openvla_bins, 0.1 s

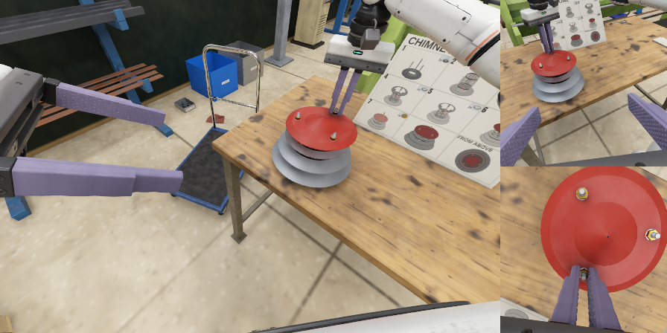R 239 -159 555, 0 65 76, -89 -35 30, 12. L -114 -29 258, 79 10 60, 41 64 -65, 128. Base. Camera 475, 0 -65 -76

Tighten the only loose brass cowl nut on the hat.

128 128 128 128 155 159 18 128 128 128 128 128 128 255 128 128 128
